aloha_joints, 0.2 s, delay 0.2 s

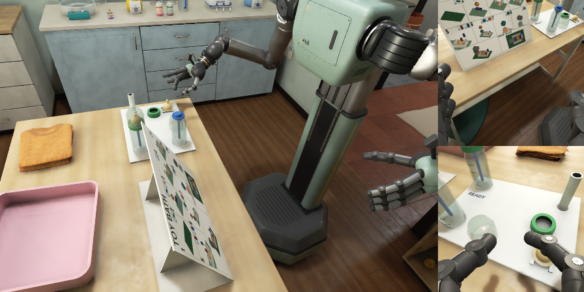R joints -17 22 29 124 -58 -27 134, 515 -329 938, 82 28 -50, 33 -94 1, 31, tips 0 -26 145, 23 101 131, 0 23 146, -23 102 130. L joints 98 133 -92 123 -53 42 142, 328 460 1107, 63 -60 -50, -70 -71 -2, 126, tips 0 76 145, 23 -74 147, 0 -74 147, -23 -74 147. Torso joints 767. Base. Camera 867 671 1569, -37 -64 -67, -89 45 6
[1.716, 2.319, -1.604, 2.142, -0.919, 0.738, 2.473, 1.00, 0.000, 0.076, 0.145, 0.023, -0.074, 0.147, 0.000, -0.074, 0.147, -0.023, -0.074, 0.147, -0.295, 0.392, 0.500, 2.161, -1.013, -0.473, 2.336, 0.24, 0.000, -0.026, 0.145, 0.023, 0.101, 0.131, 0.000, 0.023, 0.146, -0.023, 0.102, 0.130, 0.767, 0.000, 0.000, 0.000]

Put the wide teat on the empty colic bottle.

[1.716, 2.319, -1.604, 2.142, -0.919, 0.737, 2.472, 1.00, 0.000, 0.076, 0.145, 0.023, -0.074, 0.147, 0.000, -0.074, 0.147, -0.023, -0.074, 0.147, -0.318, 0.440, 0.569, 2.067, -1.023, -0.474, 2.356, 0.16, 0.000, -0.022, 0.144, 0.023, 0.101, 0.130, 0.000, 0.017, 0.145, -0.023, 0.101, 0.130, 0.767, 0.000, 0.000, 0.000]
